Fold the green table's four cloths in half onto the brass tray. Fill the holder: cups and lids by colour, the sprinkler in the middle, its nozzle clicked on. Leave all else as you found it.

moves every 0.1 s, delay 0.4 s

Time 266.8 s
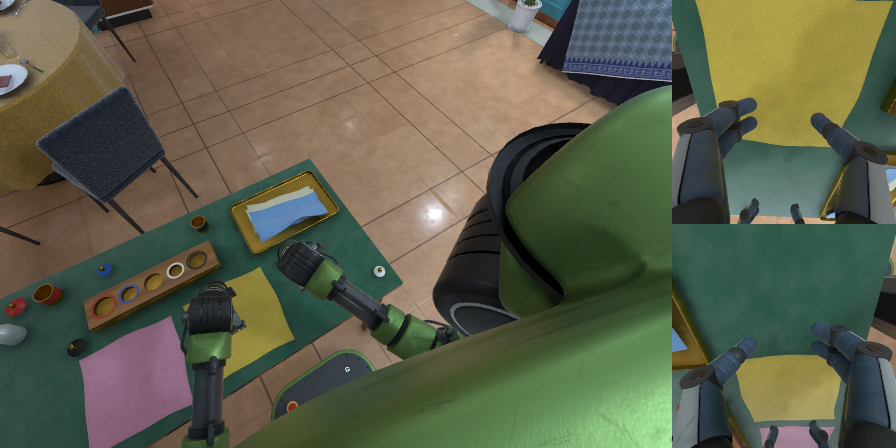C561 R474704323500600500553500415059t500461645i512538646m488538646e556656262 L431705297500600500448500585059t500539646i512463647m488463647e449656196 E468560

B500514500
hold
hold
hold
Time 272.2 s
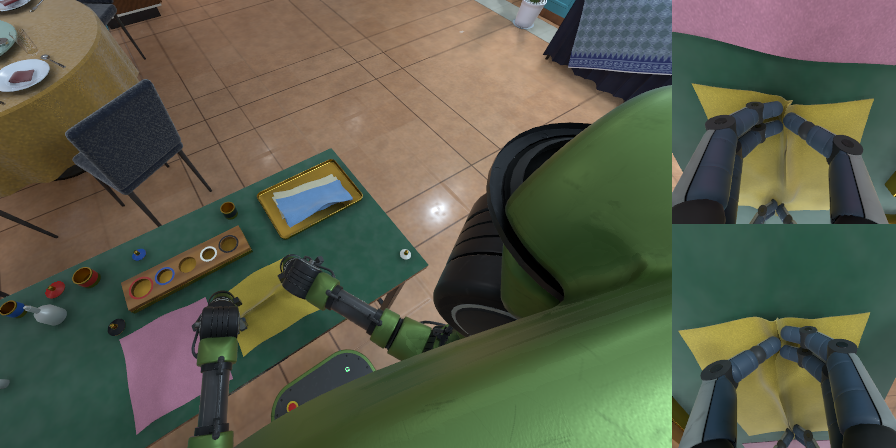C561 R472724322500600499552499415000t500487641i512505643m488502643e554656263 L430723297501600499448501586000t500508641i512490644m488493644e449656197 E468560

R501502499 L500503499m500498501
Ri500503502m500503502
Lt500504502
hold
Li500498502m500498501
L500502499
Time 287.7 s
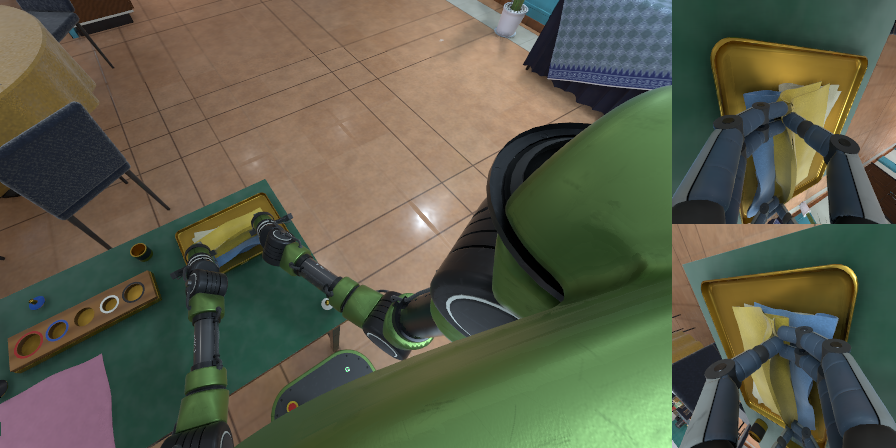C561 R441717366475588540547547426000t500491641i512502644m488500645e530657279 L401717341475588540453453575000t500508643i512495644m488495645e445657224 E468560

Rt500495501i500506500m500508500 Li500494501m500494501
Lt500501500
hold
hold
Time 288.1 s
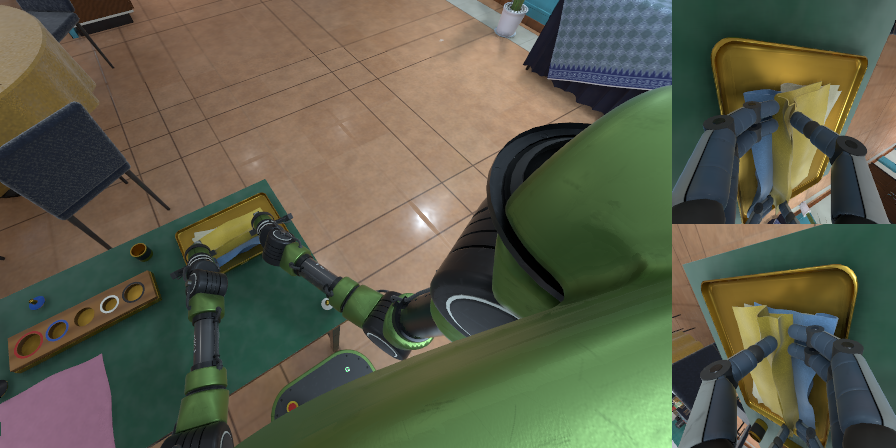C561 R441717366475588540547547426017t500481644i512516646m488514646e530657279 L401717341475588540453453575017t500518644i512483646m488484646e445657224 E468560

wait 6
R500497501497501499500t500491500i500509500m500509500 L499496499497499498500t500509500i500492500m500491500
R499494501494501497500t500483500i500518500m500518500 L499494500493499496500t500517500i500483500m500483500
R498491502491500495500t500476500i500525500m500525500 L499492502491499495500t500524501i500476500m500476500
R498491502490500494500t500473500i500527500m500528500 L500492502490500494500t500527500i500473499m500473499
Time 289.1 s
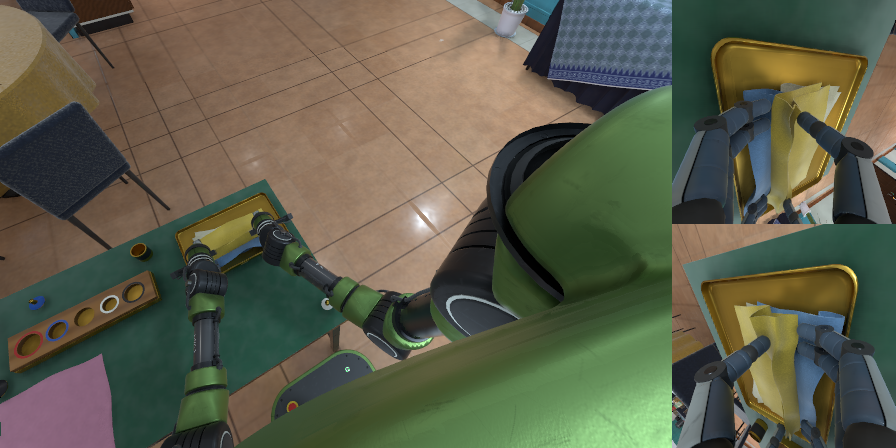C561 R441717366475588540547547426029t500476645i512522646m488522646e530657279 L401717341475588540453453575028t500523645i512477647m488478647e445657224 E468560

R499492502490500494500t500480500i500521500m500521500 L500492502490500494500t500521500i500479500m500478500
R499492502490500494500 L501492501490500494500i500487499
R499493502490500494500 L500493502490500494500m500494500
R498492502490500494500 L501493502491500494500
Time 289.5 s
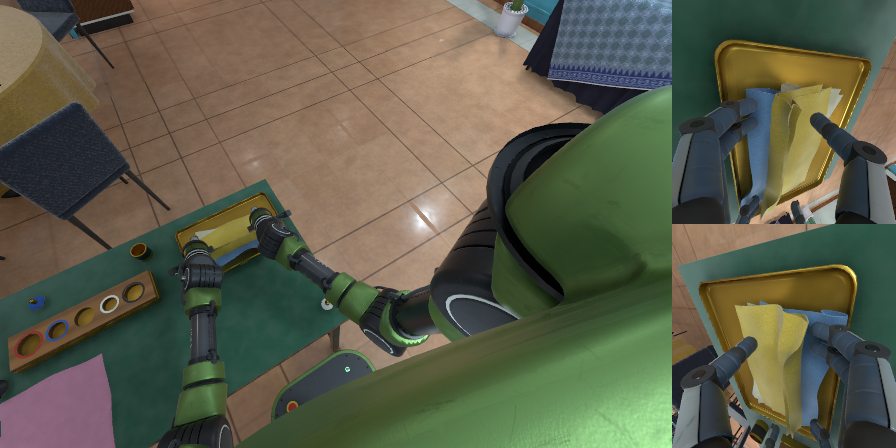C561 R441715367479592534548540422067t500457646i512541647m488541647e529656281 L401716341478592533451460577066t500542646i512459647m488460647e444657226 E468560

R498494502490500494500 L500494502491500494500i500499500
R498494502491500494500 L500494501490500494500
R499495502491500494500 L500494501490500494500
R498494503491500494500 L501495501490500494500
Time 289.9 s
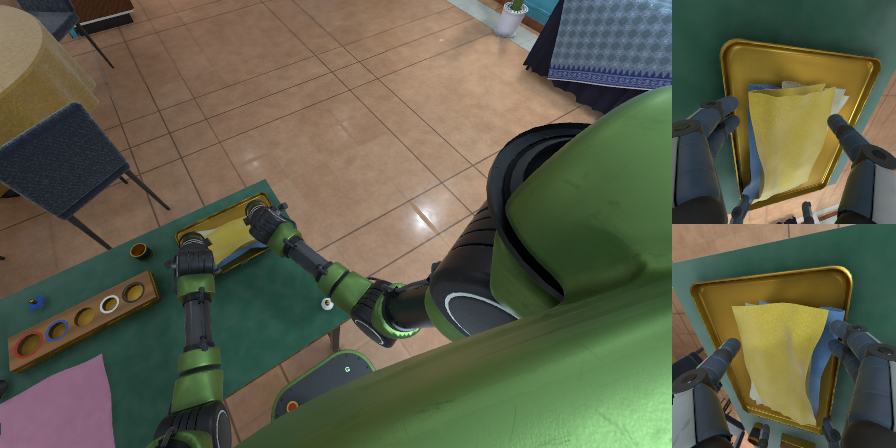C561 R441713368485596523551527418098t500442646i512557647m488557647e524655284 L401714342485596523448473581099t500559646i512443647m488442647e442656231 E468560

R498495503490500494500 L501495502491500494500
R498495503490500494500 L501495502491500494500
R498496503490500494500 L500496501490500494500
R499496503490500494500 L500496501490500494500
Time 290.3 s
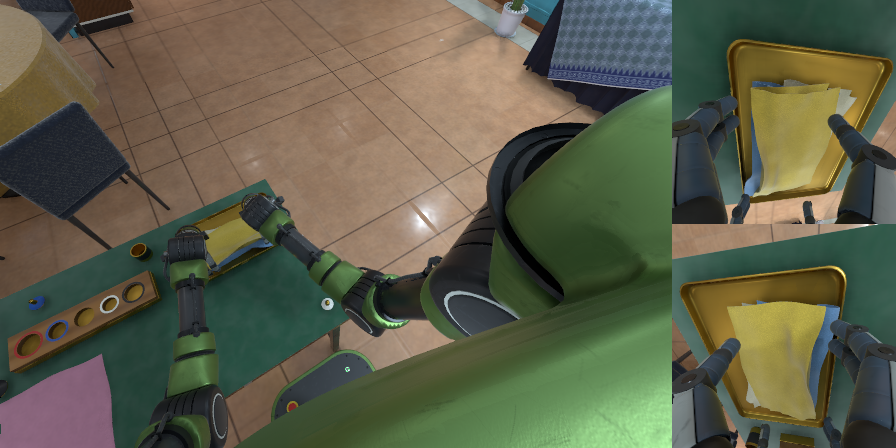C561 R440712368492599512552515416099t500442646i512558647m488557646e520653289 L401712342492599512447486583100t500559646i512442647m488442647e440654237 E468560

R499497502490500494500 L501497501490500494500
R499497502490500494500 L501497501491500494500
R498497503491500494500 L501498501491500494500
R498498503491500495500 L501498500491500494500
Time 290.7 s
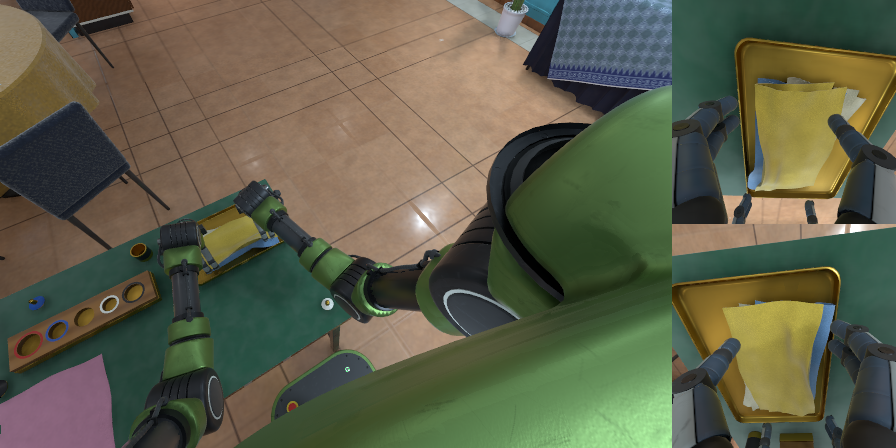C561 R439711369499600501553501415099t500442646i512558647m488557646e514650295 L401711342499600501446499584100t500559646i512442647m488442647e438651244 E468560

R499498502494500496500 L501498500493500496500
hold
hold
hold
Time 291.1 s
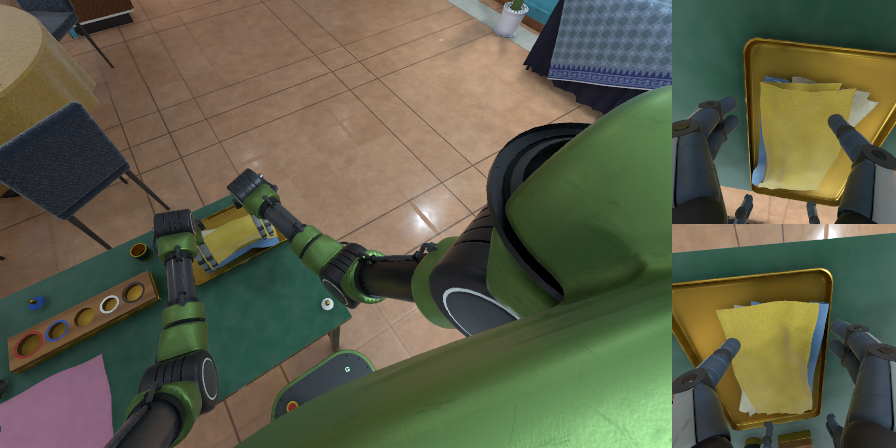C561 R439710370506599489553488416099t500442646i512558647m488557646e509647301 L402710343506599490447512584100t500559646i512442647m488442647e435648250 E468560

hold
L500499499
R501501498 L500500499
R502502496 L501502499
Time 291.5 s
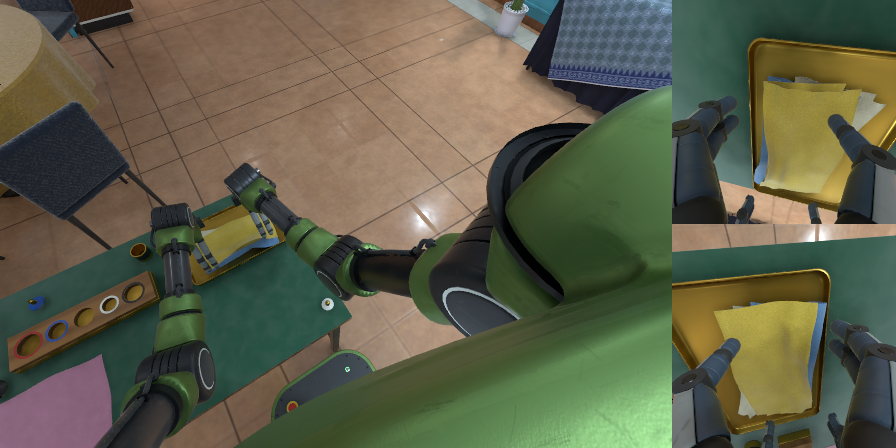C561 R439710370509598485552483416099t500442646i512558647m488557646e506644304 L402710342509598485447518583100t500559646i512442647m488442647e434646254 E468560

R505504492 L502504498
R507506489 L504506496
R508508487 L504507495
R508509487500499500500 L504508495
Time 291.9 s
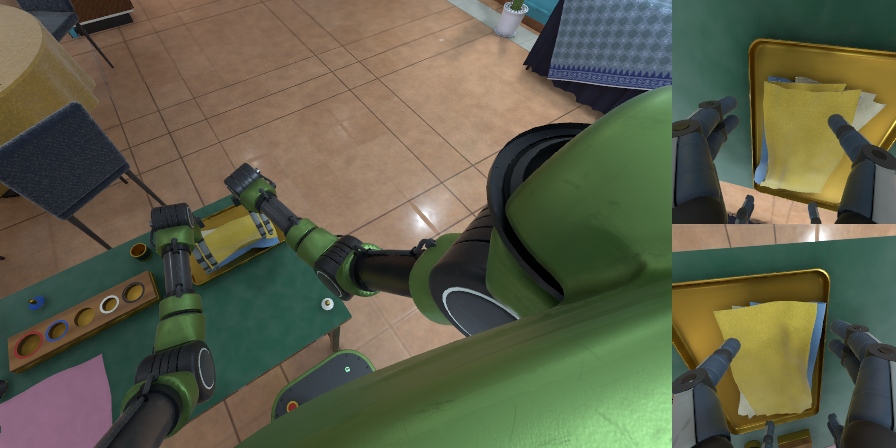C561 R439710370509599485552483416099t500442646i512558647m488557646e506644304 L402710343509598485447518583100t500559646i512442647m488442647e434646254 E468560

R508509487 L504508496501501500500
R507508488 L504508496
R506507489 L504507496
R504505492 L503505497
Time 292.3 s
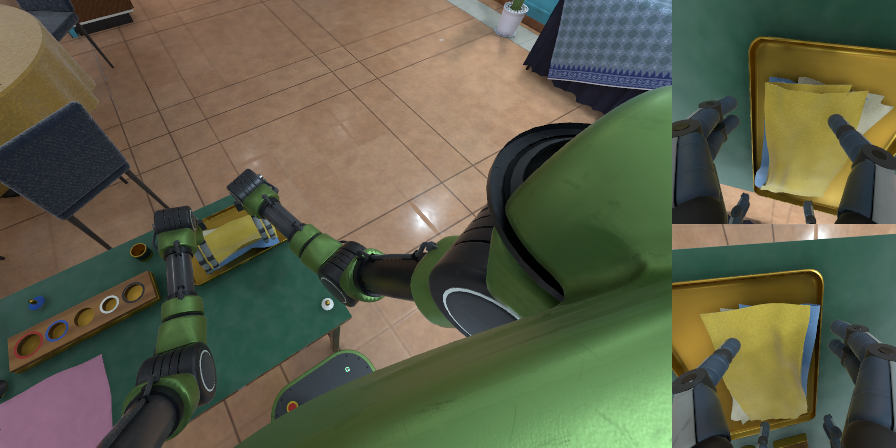C561 R441712367509599485552483417099t500442646i512558647m488557646e508646302 L403712342509598485447518583100t500559646i512442647m488442647e434647253 E468560

R503503495
hold
hold
hold
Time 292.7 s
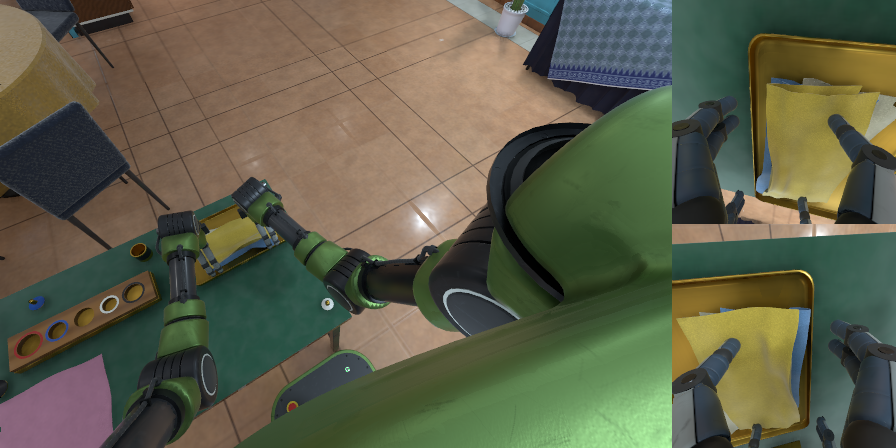C561 R443715363509598485553483417099t500442646i512558647m488557646e511648298 L404715341509599485448517583100t500559646i512442647m488442647e435647252 E468560

hold
L500500499
R500500499
L500501499
R500501499 L501502499
R501501499
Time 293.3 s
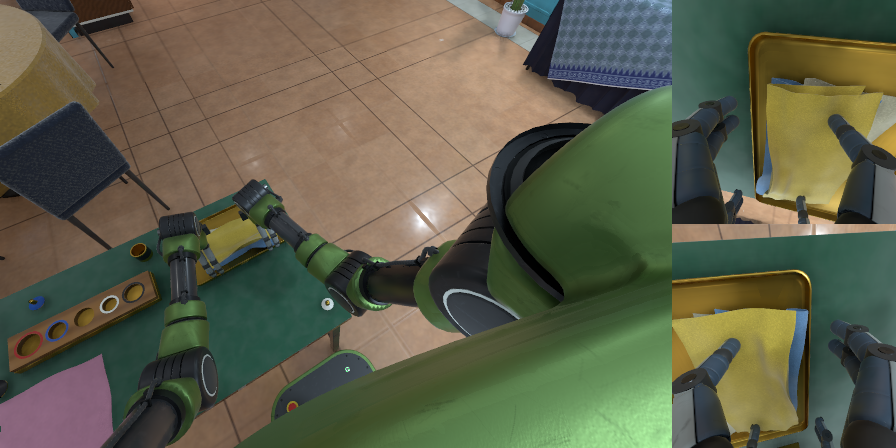C561 R444716362509598485553483417099t500442646i512558647m488557646e511649298 L404716341509599486448517584100t500559646i512442647m488442647e435648252 E468560

R501501499 L501502498
R501501498 L501502498
R501501498 L501502498
hold
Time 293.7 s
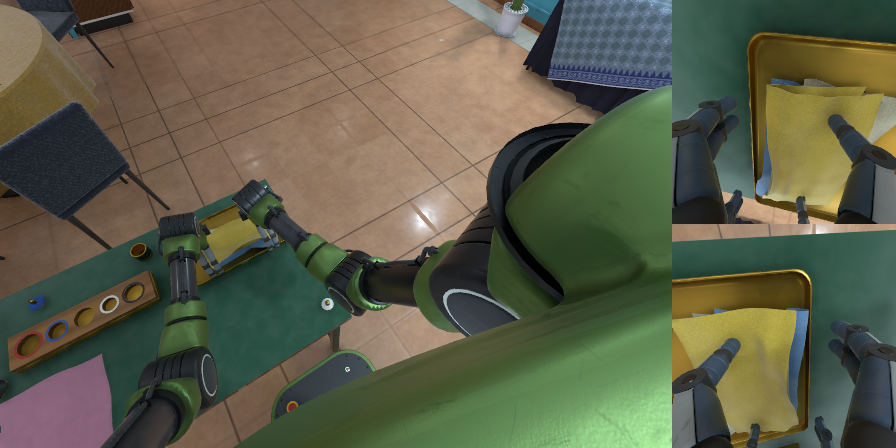C561 R443716362509598485553483417099t500442646i512558647m488557646e511649298 L404716340509599486448517583100t500559646i512442647m488442647e435648252 E468560

hold
L500500499
hold
hold
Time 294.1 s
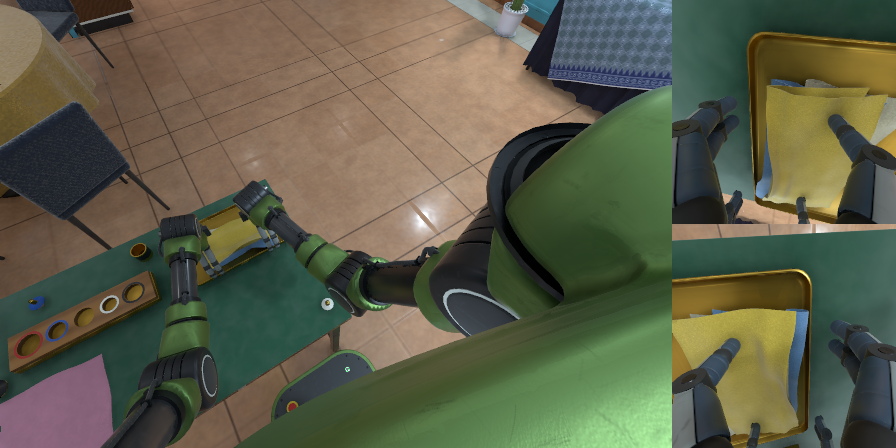C561 R444717362509598485553483417099t500442646i512558647m488557646e511649297 L404717340509599486448517583100t500559646i512442647m488442647e435648252 E468560

hold
R501500499 L501500500
R501501499 L501501499
L501501499
R500501499 L501502499
R500502499 L501502499
L501502499
R501502499 L501502498
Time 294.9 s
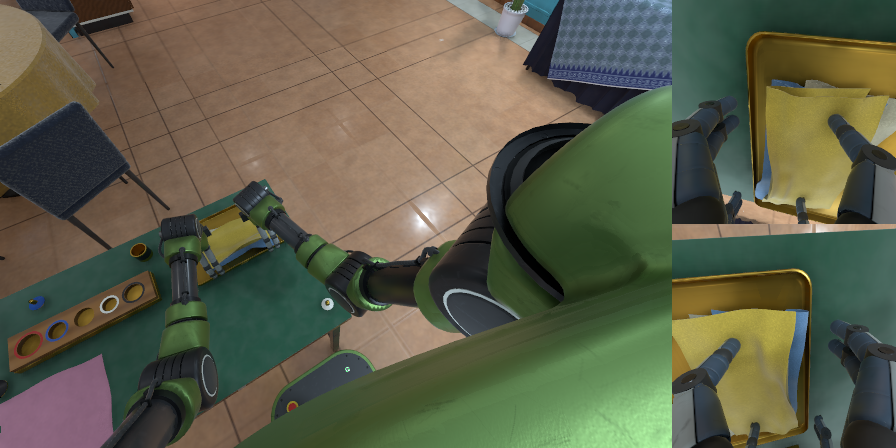C561 R444717362509598485553483417099t500442646i512558647m488557646e512649297 L404718340509599486448517583100t500559646i512442647m488442647e435648252 E468560

R501502499
R501502499t500499500
R501502499 L501501499499500499500
hold
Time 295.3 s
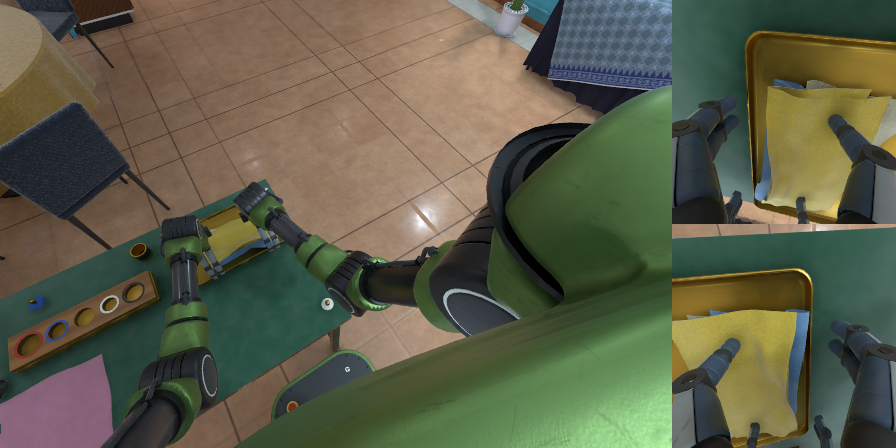C561 R444718362509598485553483417099t500442646i512558647m488557646e511649298 L404719340509599486448517584100t500559646i512442647m488442647e435648252 E468560

hold
Rt500499499
hold
hold
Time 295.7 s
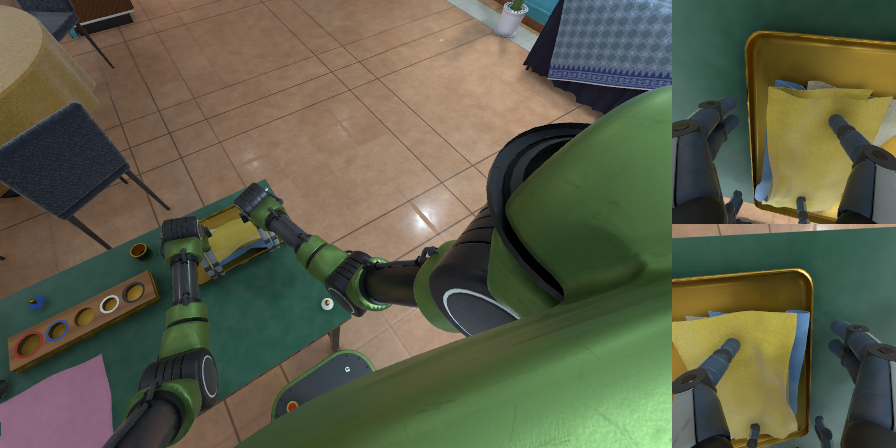C561 R444719362509599486553483417099t500441646i512558647m488557646e511649298 L404719340509599486448516584100t500559645i512442647m488442647e435648252 E468560

Rt500499500
hold
R500500501 L500501499
R499500502 L499501500
R497500504 L499501501
R496500505 L498501502
R495500507 L498501503
R495500508 L497501503
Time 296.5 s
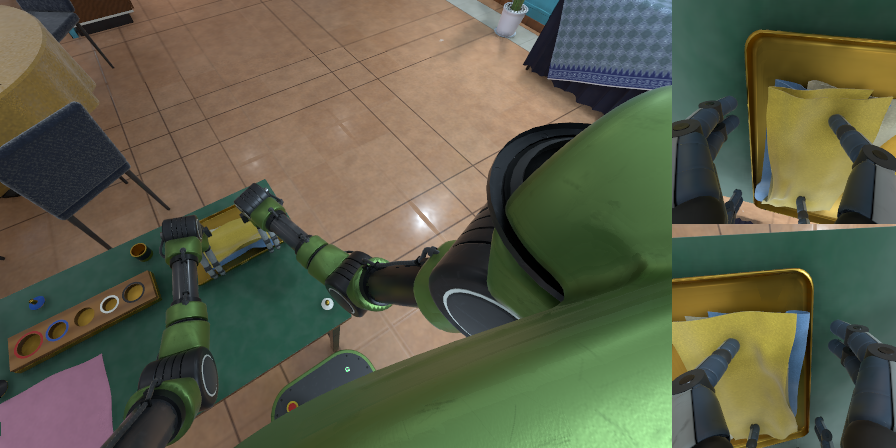C561 R444719362509599486553483417099t500441645i512558647m488557646e511649298 L404719340509599486448517583100t500559645i512442647m488442647e435648252 E468560

R494500508t500499501 L498501503
R494501508 L497501503
R494500508 L498501503
R495501507 L498501503
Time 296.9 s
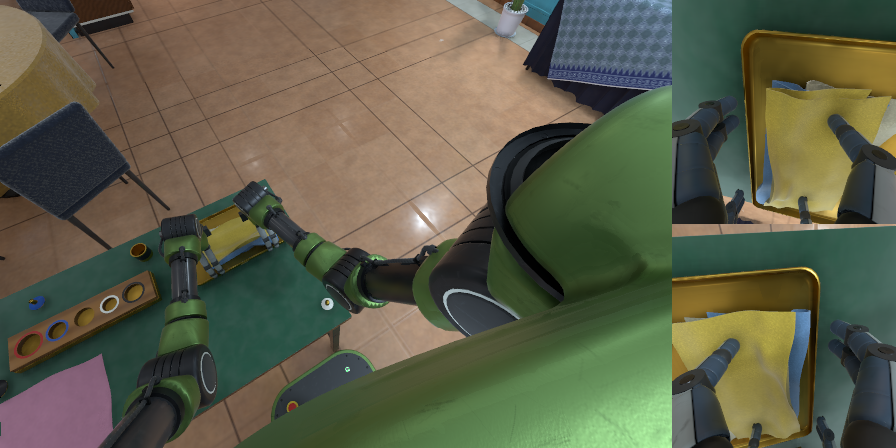C561 R442719364509599486553483417099t500441645i512558647m488557646e510648299 L403719341509599486448517583099t500558646i512442647m488442647e434647253 E468560

R496501506 L498501502t500501499
R497501504t500498499 L498501501
R499501503 Lt500502500
Lt500502500
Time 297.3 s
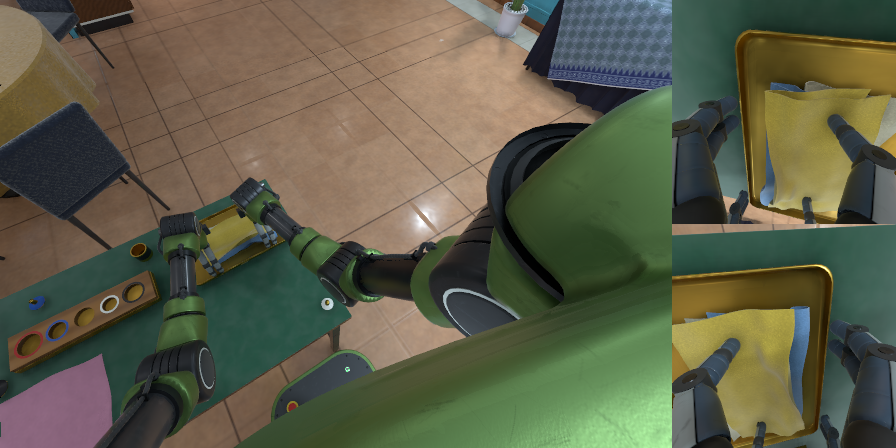C561 R440719367509599486553483417099t500441646i512558647m488557646e507646302 L402719343509599486448517583099t500558646i512442647m488442647e433646255 E468560

hold
L501501499
hold
hold
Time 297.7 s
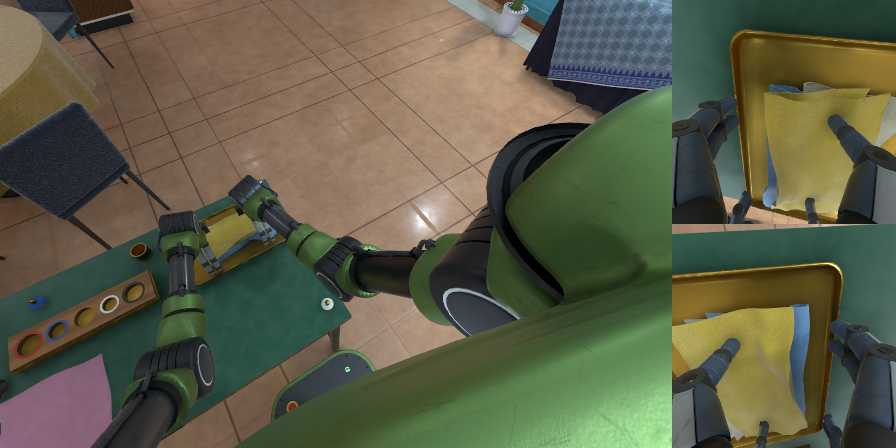C561 R439719369509599486553483417099t500441646i512558647m488557646e505644304 L402719343509599486448517583099t500558645i512442647m488442647e433645256 E468560

R500496499 L501497499
R501492498 L501492498
R502486496 L503487496
R504484494t500501500 L504484493500500501500
R507486490t500501500 L508486487501500501500t500499500
R510491487501500501500 L510491483
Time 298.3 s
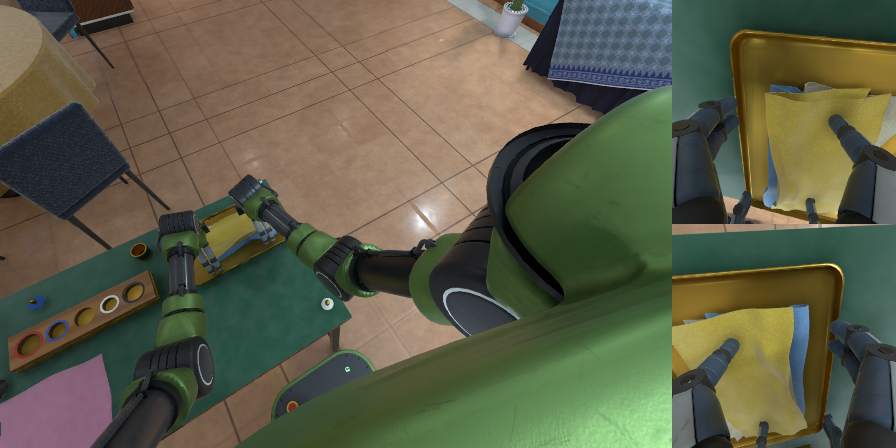C561 R439719369509599486553483417100t500441645i512558647m488557646e505644304 L402719344509599486448517583100t500559645i512442647m488442647e433645256 E468560

R512495485 L512496480501500501500
R512497485 L512498479501500501500
R511498486501501500500 L512499480
R510499487 L510499482501500500500
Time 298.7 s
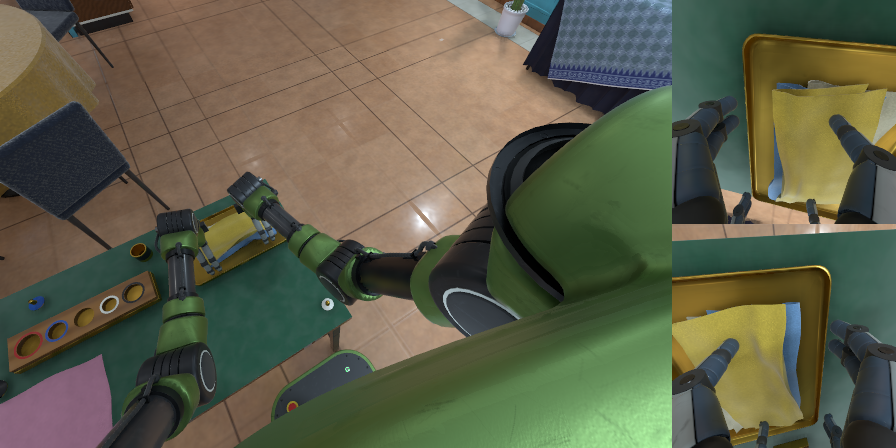C561 R440714367509599486553483417100t500440645i512558647m488557646e508646301 L403714341509599486448517583101t500560645i512442647m488442647e435647252 E468560

R507500489501500501500 L508499486
R505500492 L506499489
hold
R502499498500500500500
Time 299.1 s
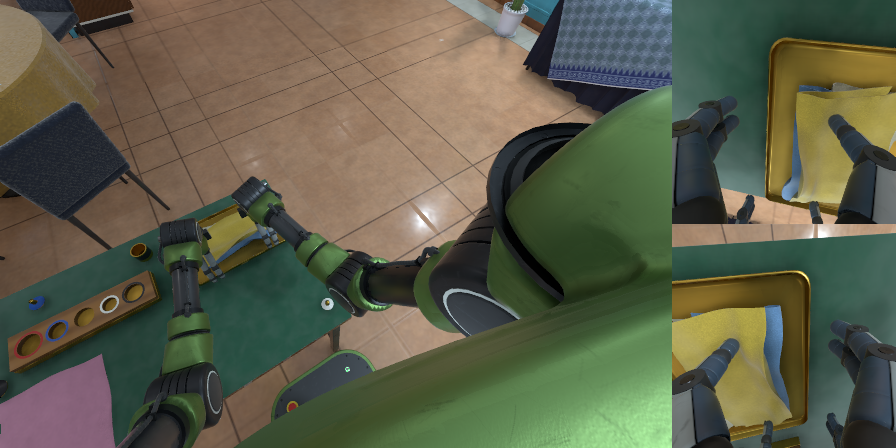C561 R444713362508599487553484417100t500441645i512558647m488557646e512649297 L407713335508599487447515584100t500559645i512442647m488442647e438651245 E468560

hold
L501500499
hold
hold
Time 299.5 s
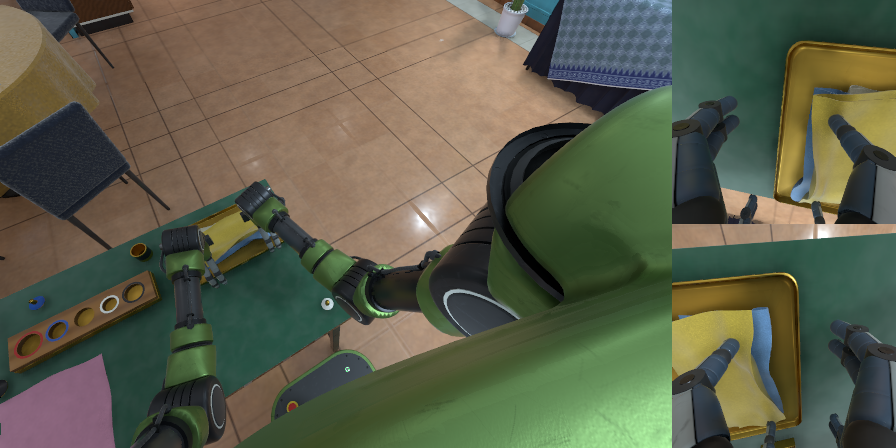C561 R445713360507599488553486416100t500441645i512558647m488557646e515651294 L409713331508599488447514584100t500559645i512442647m488442647e439653241 E468560

R500501499 L500501499
R499503500 L500502499
R498505500 L500504499
R498507500 L500506499501499501500
R499508500501500500500 L501507499
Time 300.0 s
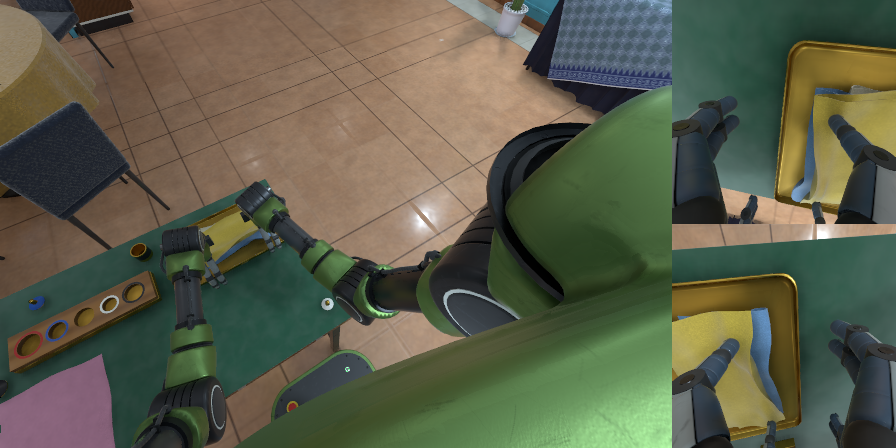C561 R446713360508599487553485416100t500441645i512558647m488557646e515651294 L409713331508599488447515584100t500559645i512442647m488442647e439653240 E468560

R499508499 L501507499
R501505497 L502505497
R503503494 L502503496
R505501492 L503501495
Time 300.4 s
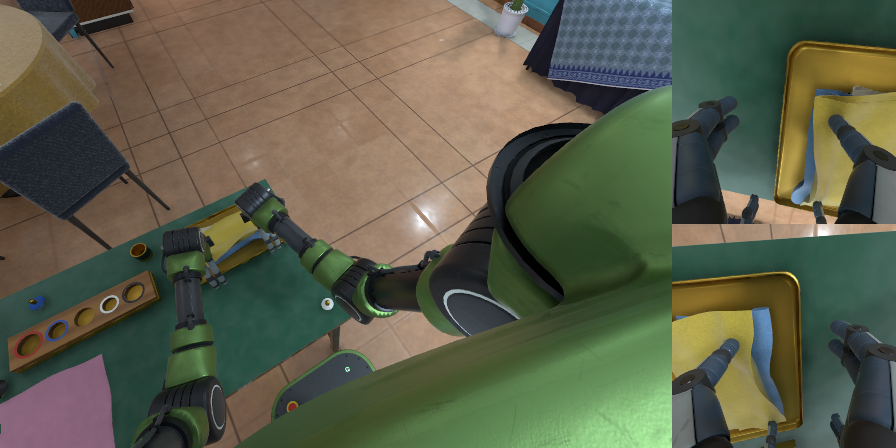C561 R445715360508599487553485416100t500441645i512558647m488557646e515651294 L409715331508599488447514584100t500559645i512442647m488442647e439653240 E468560

R505500491 L503500495
R505500491 L503500495
R505499492 L503499496
L502499497
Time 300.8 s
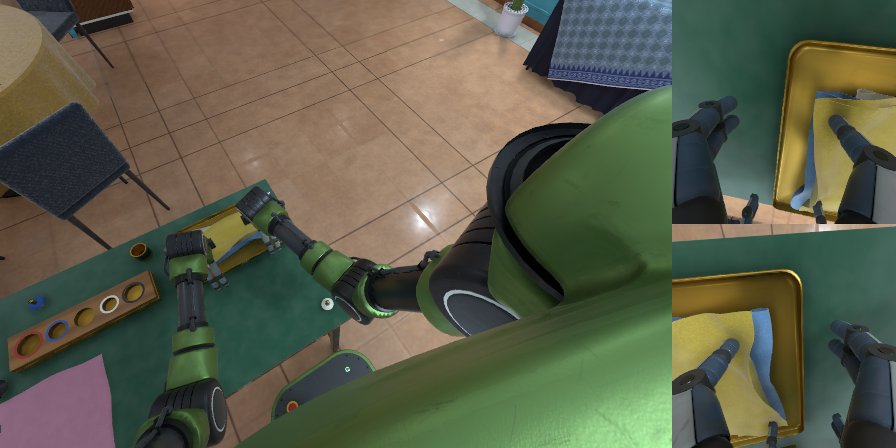C561 R445717359508599488553486416100t500441645i512558647m488557646e515651294 L409717331507599488447514583100t500559645i512442647m488442647e440653239 E468560

R503499496 L502499497
hold
hold
hold
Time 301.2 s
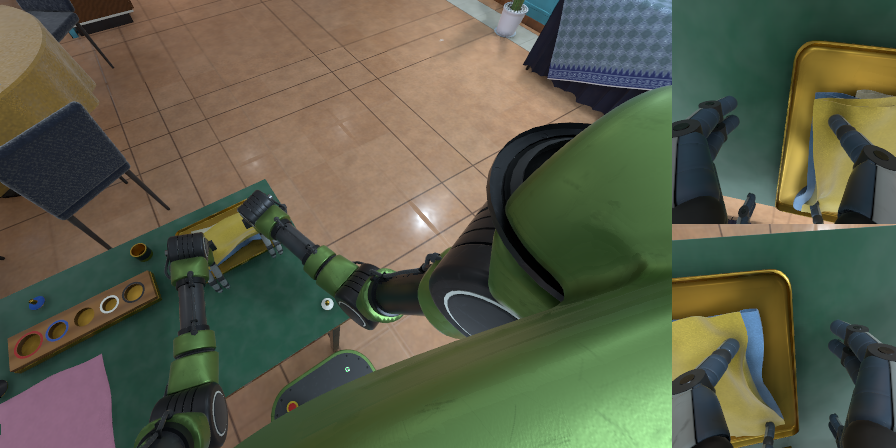C561 R447717357508599488553486416100t500441645i512558647m488557646e517652292 L410717329507599489447513583100t500559645i512442647m488442647e440654238 E468560

hold
R501494499 L500494499
R501487499 L500488499
R501482499 L500483499
R500482499 L501482500
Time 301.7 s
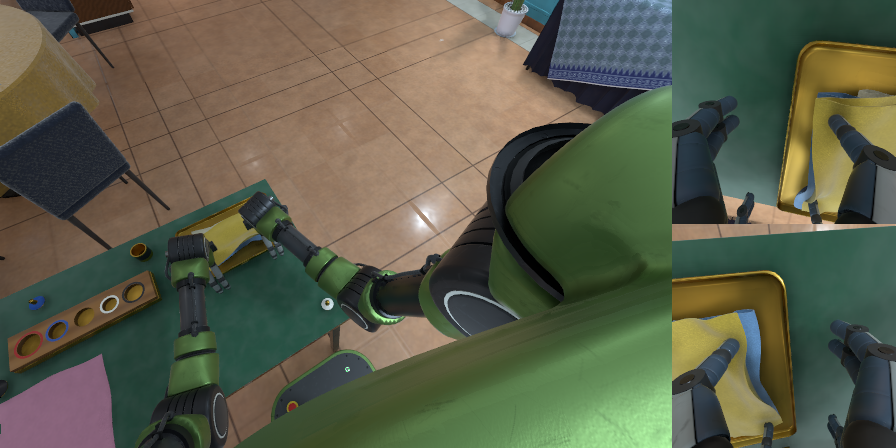C561 R447717356508599488553486416100t500441645i512558647m488557646e518652291 L411717329507599489447513583100t500559645i512442647m488442647e440654237 E468560

R500487499 L501486499
L501492500
hold
hold
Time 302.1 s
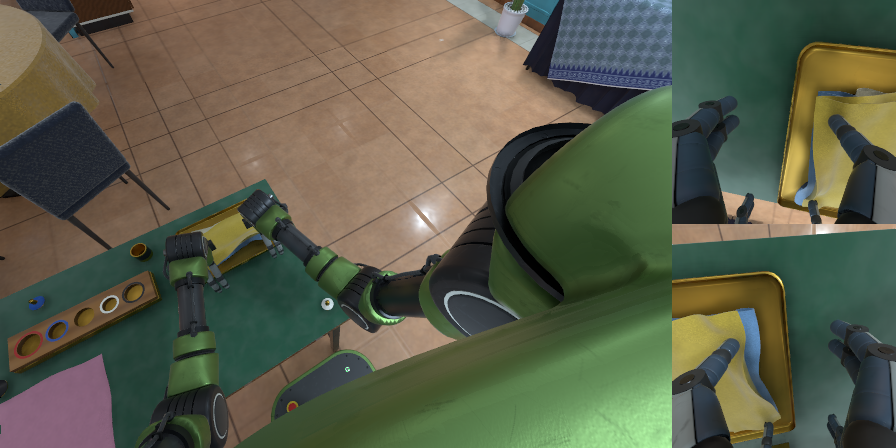C561 R447715356508599488553486416100t500441645i512558647m488557646e518653291 L411715329507599488447514583100t500559645i512442647m488442647e440654237 E468560

hold
R505496495501500501500t500505500i500496500m500495500 L503496494501500500500t500495500i500504500m500503499
R509493489502500501500t500513500i500488500m500488500 L506493489502500501500t500487500i500512500m500511499
R516489481503500502500t500513500m500488500 L510489481503500502500t500487500i500512500m500511500
